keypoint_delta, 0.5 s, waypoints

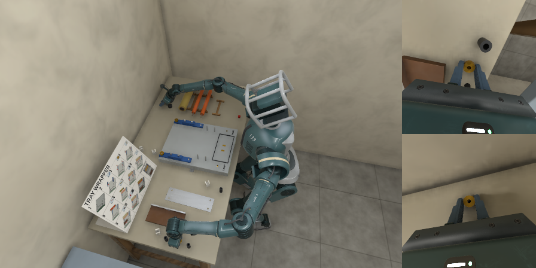R -356 1315 1353, -63 76 15, 26 2 96, 26. L -172 1318 370, 0 100 0, -26 0 -97, 25. Base. Camera 1334, -4 78 62, 100 5 0

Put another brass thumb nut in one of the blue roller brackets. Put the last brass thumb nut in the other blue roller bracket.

R500492499506501510500500491 L501490502502500510496500491 B500500500
